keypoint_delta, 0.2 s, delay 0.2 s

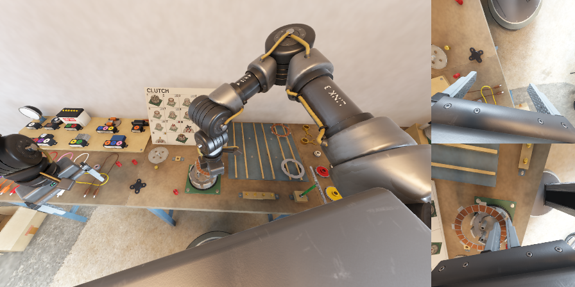R -11 513 263, 1 100 0, 32 0 -95, 13. L -420 447 158, 0 100 0, -53 0 -85, 110. Base. Head -15 51. Camera 640, 0 78 62, 100 0 0

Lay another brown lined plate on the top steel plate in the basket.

R471535488500499492497499505 L500500500 B500500500
